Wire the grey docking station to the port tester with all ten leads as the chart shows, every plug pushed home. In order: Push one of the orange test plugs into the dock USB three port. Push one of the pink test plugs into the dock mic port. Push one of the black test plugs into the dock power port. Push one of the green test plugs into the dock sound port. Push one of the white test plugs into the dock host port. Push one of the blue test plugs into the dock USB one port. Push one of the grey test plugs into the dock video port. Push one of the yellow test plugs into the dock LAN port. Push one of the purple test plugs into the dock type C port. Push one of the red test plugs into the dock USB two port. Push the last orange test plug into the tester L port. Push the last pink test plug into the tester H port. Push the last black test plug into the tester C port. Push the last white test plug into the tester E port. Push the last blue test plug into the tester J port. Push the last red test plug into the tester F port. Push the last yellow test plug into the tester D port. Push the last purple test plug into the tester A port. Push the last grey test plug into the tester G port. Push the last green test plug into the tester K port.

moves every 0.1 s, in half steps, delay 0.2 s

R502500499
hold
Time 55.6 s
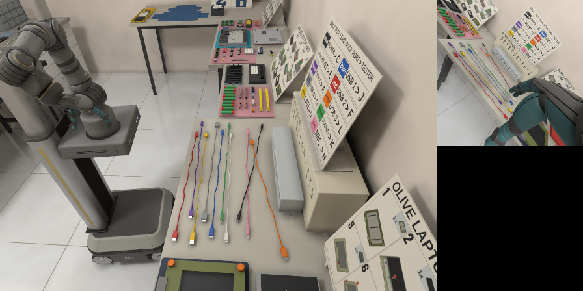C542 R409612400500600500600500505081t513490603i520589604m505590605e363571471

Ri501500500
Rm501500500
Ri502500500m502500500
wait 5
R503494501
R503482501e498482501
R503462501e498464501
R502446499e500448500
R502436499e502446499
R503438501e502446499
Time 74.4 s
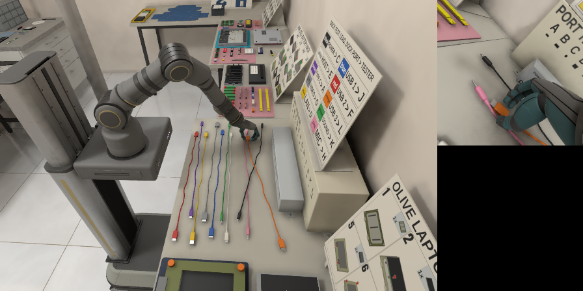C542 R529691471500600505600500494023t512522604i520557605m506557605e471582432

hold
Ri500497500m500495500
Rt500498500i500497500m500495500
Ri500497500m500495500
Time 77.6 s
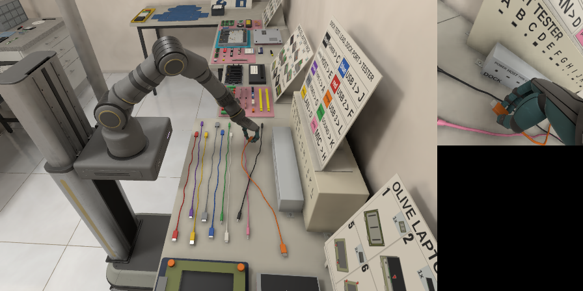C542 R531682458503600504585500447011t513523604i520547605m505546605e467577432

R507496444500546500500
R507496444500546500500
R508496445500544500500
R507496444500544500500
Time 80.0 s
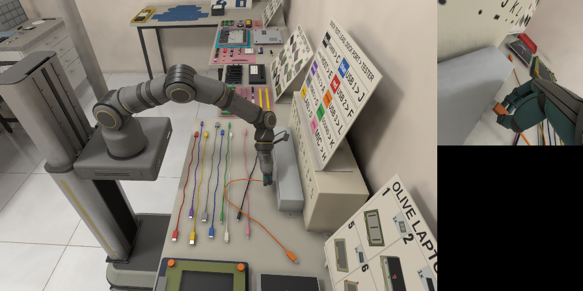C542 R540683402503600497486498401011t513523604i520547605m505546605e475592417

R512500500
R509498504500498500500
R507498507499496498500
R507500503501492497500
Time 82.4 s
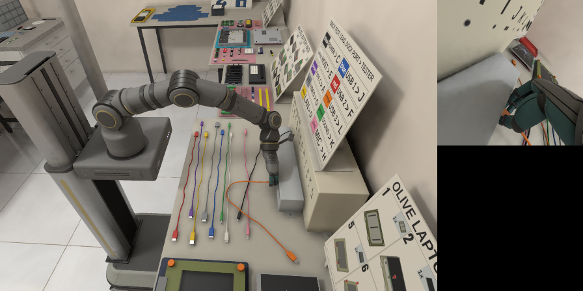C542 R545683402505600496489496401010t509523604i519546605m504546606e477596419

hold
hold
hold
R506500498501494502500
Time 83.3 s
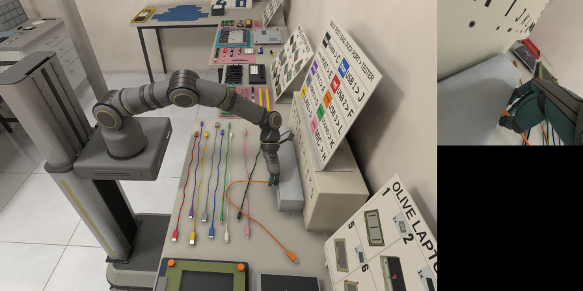C542 R545683401503600497494497400011t508522604i519546605m501545605e477596418

Rt499499500i500502500m500503500
Rt500496500i500508500m500507500
Rt503496501i500511500m501508500
Rt504498501i501511500m502507500
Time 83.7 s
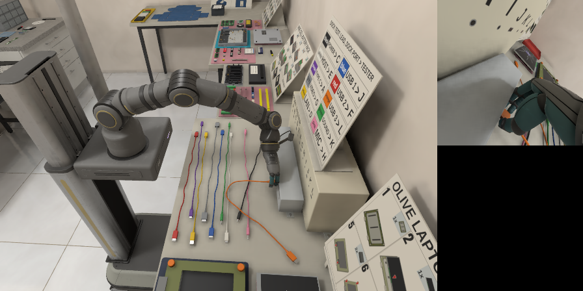C542 R545683401503600497494497400016t507520604i519548605m502549606e477596418

Rt504502501i501508500
R499494498t503506500i501500500m502498500
R490476499498498501500t502507499i500499500m501497499
R479454501500494500500t502514497i500493499m500493498
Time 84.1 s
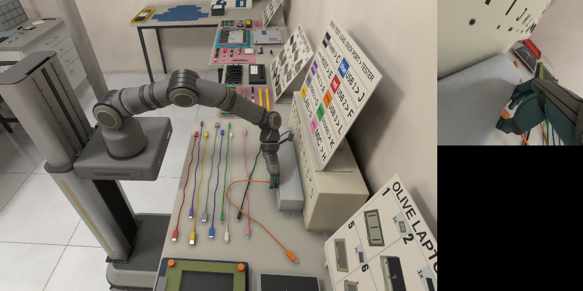C542 R545683401503600497494497400028t511517605i519559605m504557606e477596418

R462446503500480500500t503523492i499489497m500490495
R448450507500468500500t502522492i499489497m500490496
R439464520500458500500t502516494i499491498m500493497
R439472539501454502500t498486505i501506502m500507503
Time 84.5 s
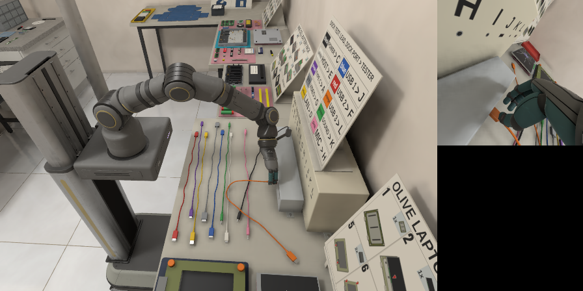C542 R542677402503600497499497400007t514532602i519553604m505550603e473589417

R446484563501454502500t498483506i501506502m500509504
R450492585501454502500i501505502
R453498597503454501500
R454498603503454501500
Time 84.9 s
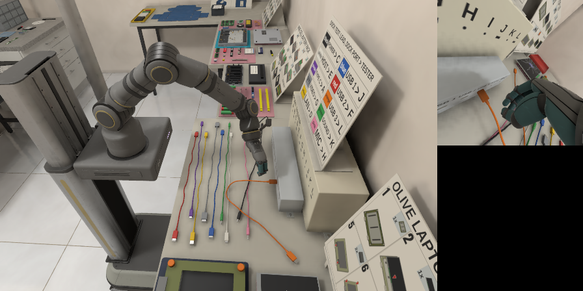C542 R532672408504600498524497403007t513532602i520553604m505551604e464574417

R456498602501454502500
R455498605501454502500
R456500602501454502500
R457500599503456501500
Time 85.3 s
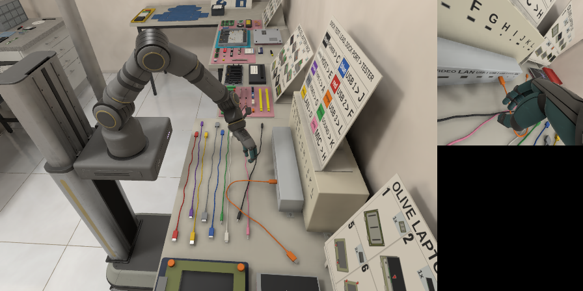C542 R524671425504600500550498413017t513525604i520554606m505554605e458568422

R464500585502462499500
R471500566502470499500
R483500540
R492500517501492502500
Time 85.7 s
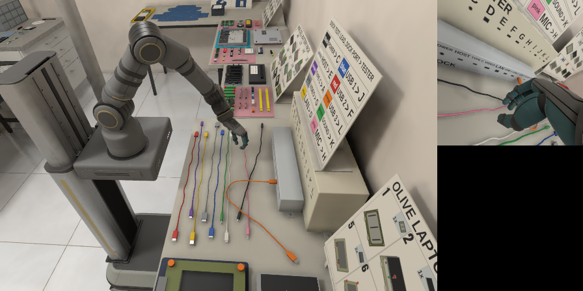C542 R517671442504600501571498430017t513525604i520554606m505554605e455565427

hold
hold
hold
B501500500
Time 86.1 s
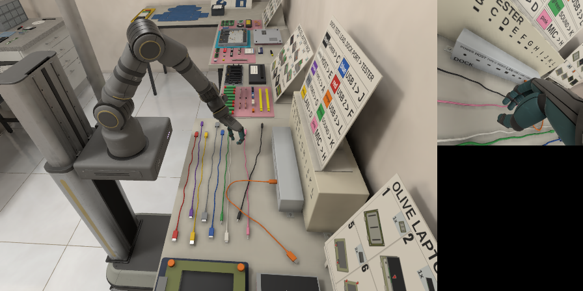C542 R514672447503600502576498435017t513525604i520554606m505554605e454564428

B510497499
B524493498
B539490496
R507502496 B546488495
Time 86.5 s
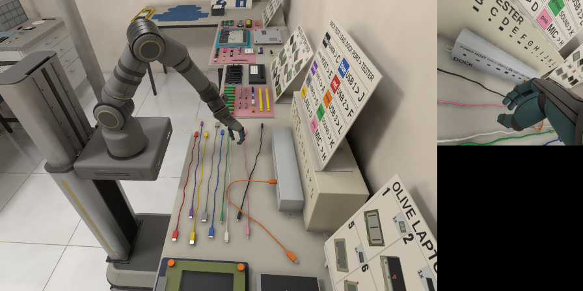C542 R515671447504600502576498435017t513525604i520554606m505554605e455564428

R502500499500500500500 B545488496
B534490497
B518495498
R496496500
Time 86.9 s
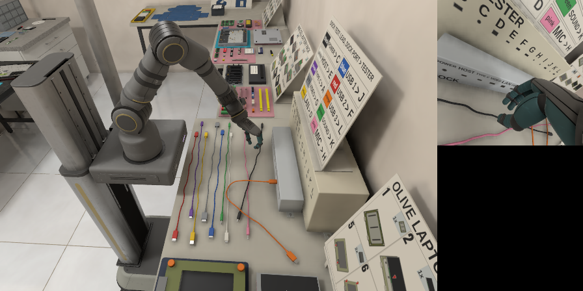C542 R533672439503600502575499434017t513525604i520554606m505554605e472564421

hold
hold
hold
hold
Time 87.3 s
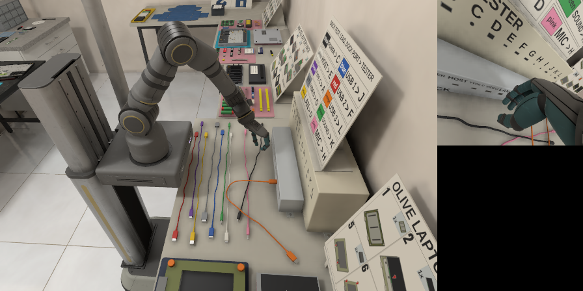C542 R537671438504600502575498434017t513525604i520554606m505554605e476564419

hold
R496500524500490500500
R494500549500480500500
R489500579501468502500
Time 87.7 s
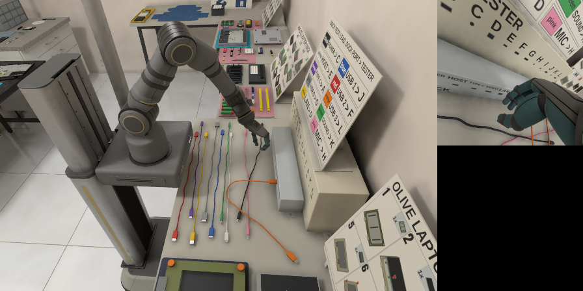C542 R537671437504600502575498434017t513525604i520554606m505554605e476564419

R486498592501462502500
R485498600503458501500
R486500601503458501500
R487502594503456501500
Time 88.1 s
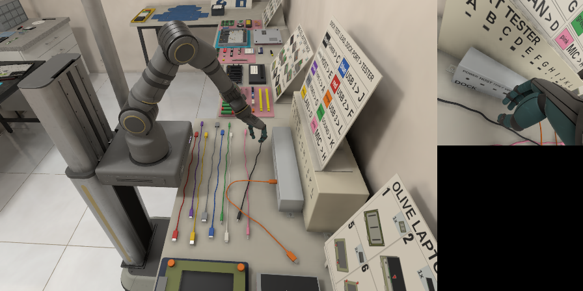C542 R535671451503600502586499449017t513525604i520554606m505554605e476565422

R488508586502458499500
R488520586502460499500
R487532591503466501500
R488542586501472502500
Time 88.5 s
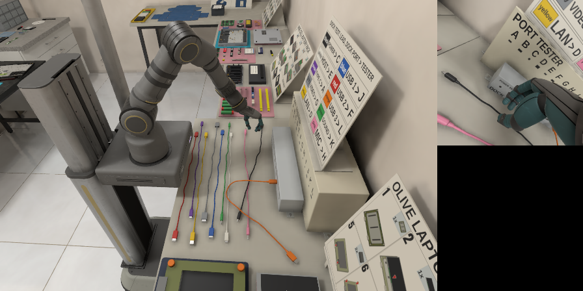C542 R532672467502600504596499473017t513525604i520554606m505554605e478566426

R490544573501476502500
R493532545
R497516521502492499500
hold
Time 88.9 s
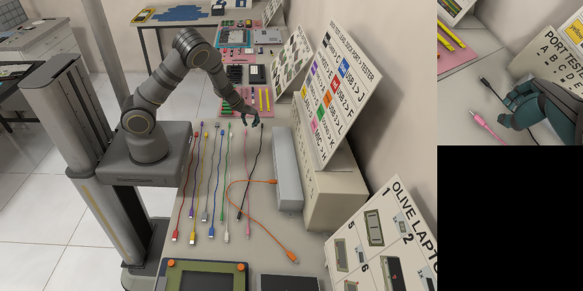C542 R530680482500600504600500490017t513525604i520554606m505554605e485574433

hold
hold
R490520499500502500500
R479542501500504500500
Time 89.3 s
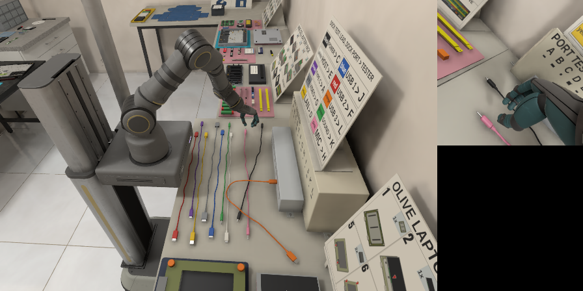C542 R530681483501600505600500491017t513525604i520554606m505554605e485574433

R478560502
R484560501
R493542500500502500500
hold
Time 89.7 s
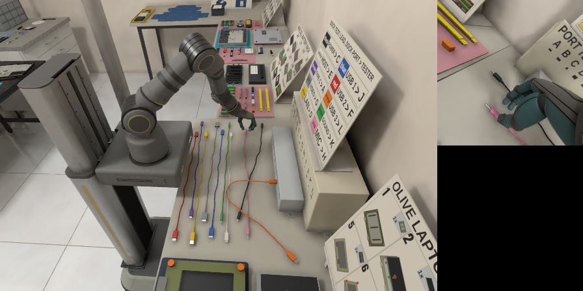C542 R527688484501600504599500489017t513525604i520554606m505554605e487577435

hold
Rt500502500i500497500m500498500
Rt500504500i500494500m500496500
hold
R499502498501500502500t500505500i500494499m500496500
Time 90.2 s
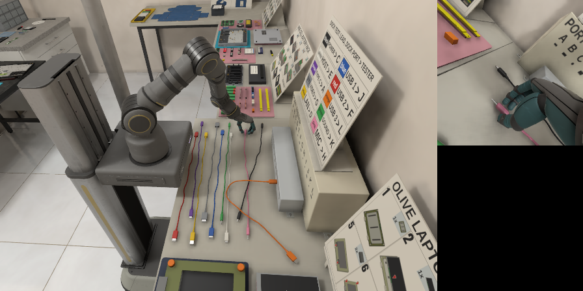C542 R527691484501600504599500489016t512525604i520554606m505554605e489581437

Rt500504500i500493499m500496500
Rt500502500m500496500
Rt500503499i499498499m500499499
Rt501511496i498496498m500497498
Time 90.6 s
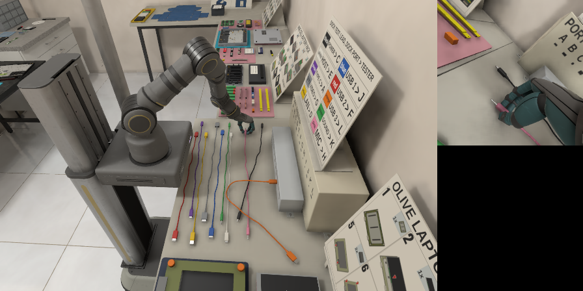C542 R527691484501600505599500489007t512529605i521548606m505549605e489581437

Rt502518493i498493497m500494497
Rt502519493i498491497m500493497
Ri498491496m499492496
hold
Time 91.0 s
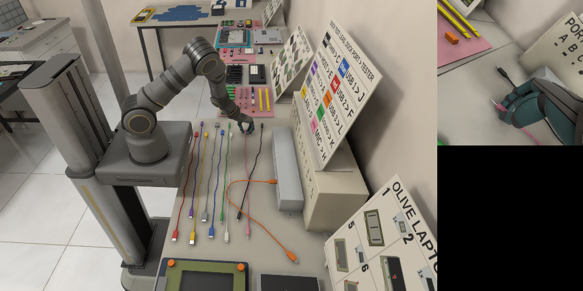C542 R527691484500600505599500489005t512530604i520548605m505549605e489581437

Rt503517493
hold
hold
R500476493500510500500
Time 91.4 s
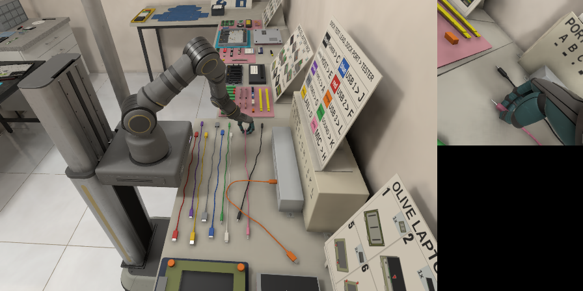C542 R527691484500600505599500489005t512531604i520547605m505548604e489581437

R502452485500522500500e483472485
R503440475500532500500
R503450460500536500500
R504466447500540500500
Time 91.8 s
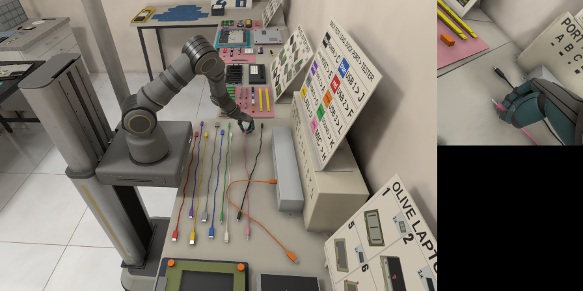C542 R527688483501600505599500484005t512531604i520548605m504548604e488579436

R508476435500544500500
R507480426500546500500
R508482419500546500500
R507482417500546500500
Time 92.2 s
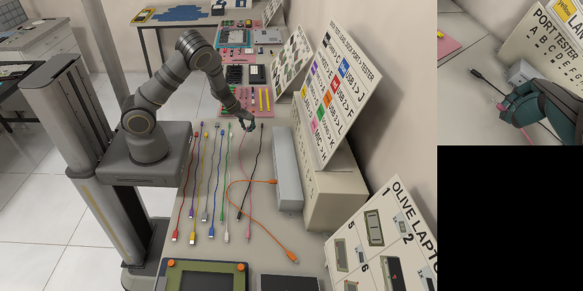C542 R528681475502600505592500462005t512531604i520548605m504548604e485574433

R508482416498546501500
R508482416498546501500
R508482416498546501500
R508484416500546500500
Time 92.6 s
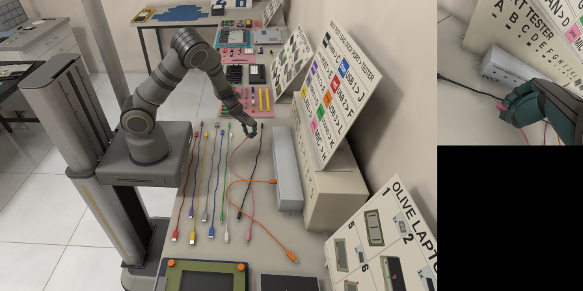C542 R529678461503600504578500438005t513531604i520548605m504548604e483571429

R507486417500546500500
R507488417500546500500
R507488415498546501500
R507490403500544500500
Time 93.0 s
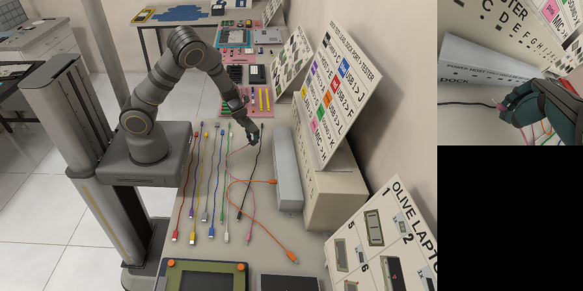C542 R530675447504600503558500419005t513531604i520548605m504548604e481569425

R508490390500542500500
R507494377500540500500
R506496368498538501500
R505500364498536501500
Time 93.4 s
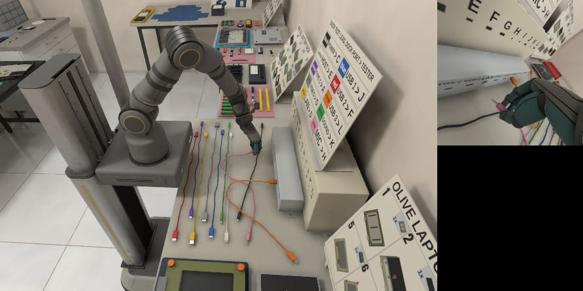C542 R531674431505600502535500406005t513531604i520548605m504548604e480567420

R505502364500536500500t501517494
R504504365500536500500
R505506371500536500500
R508516390498530501500
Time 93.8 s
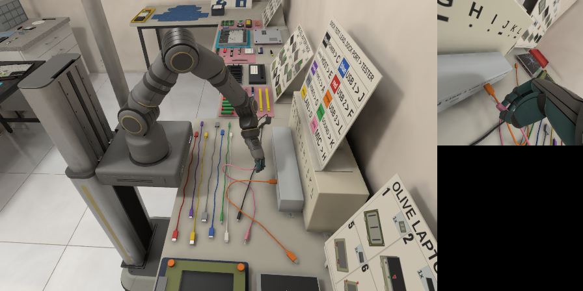C542 R532673408505600501513500401005t513531604i520548605m504548604e478567413

R513528416500522500500
R517544449499514498500
R519550471499506498500
R515538490
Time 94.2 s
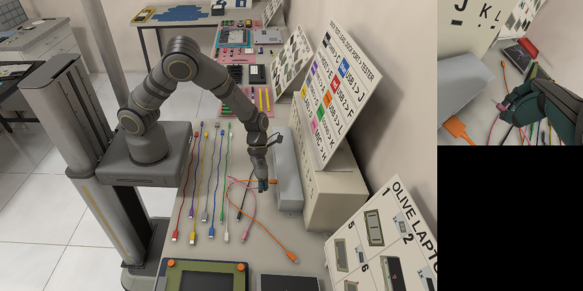C542 R534677387504600500493500400005t512531604i520548605m504548604e482571405

R508520497
hold
hold
hold
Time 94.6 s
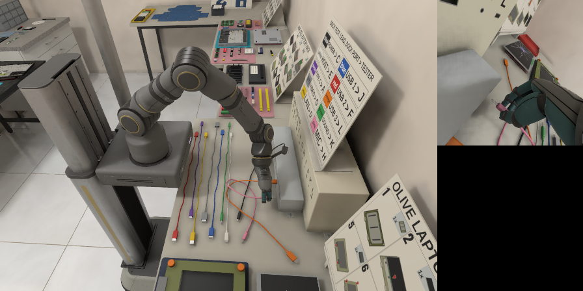C542 R536683385505600500492500400005t512531604i520548605m504548604e485575404

hold
R503500498500506500500
R508500497500510500500
R512500497
R515500498
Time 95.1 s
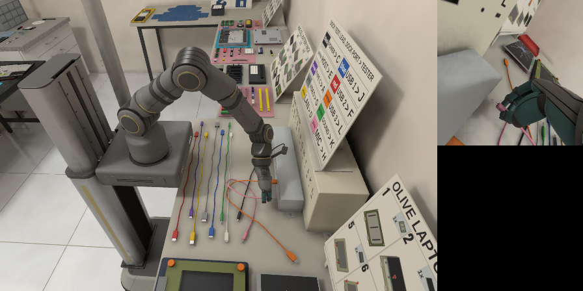C542 R537683385505600499490500400005t512531604i520548605m504548604e486575404

R518500498501502497500
R519502500501504497500
R514500500
R509500499
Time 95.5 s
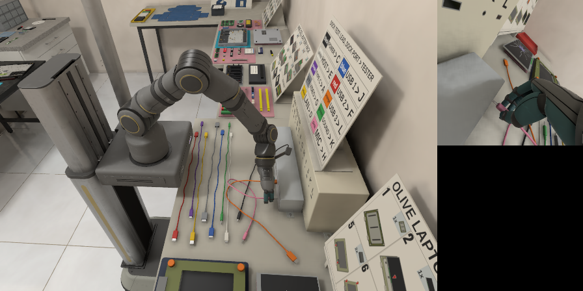C542 R539683385505600499487500401005t512531604i520548605m504548604e487577404

hold
hold
Rt504517493i498491497
hold
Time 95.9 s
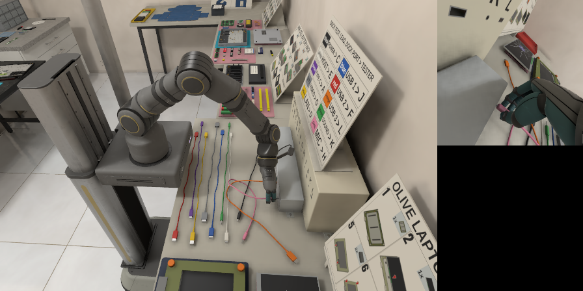C542 R540683385506600499485500401005t511531604i520547605m504549604e487578404

Rt505521491i498489496m500490496
R507500500t505526487i497487494m500488494
R510498501499500498500i497486494m500487494
R513500501499502498500t506527487i497485494m500486493
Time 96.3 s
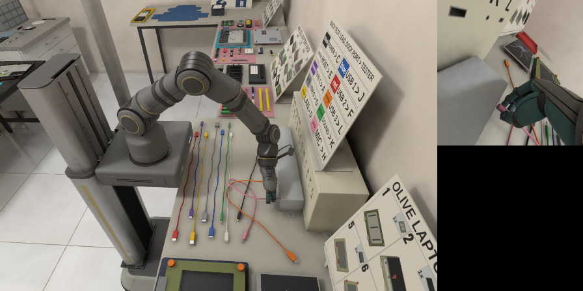C542 R540683385506600499486500401005t511531604i520547605m504549605e487578404

R515500502500504496500
R514502500
R515500502500504496500
R515500502
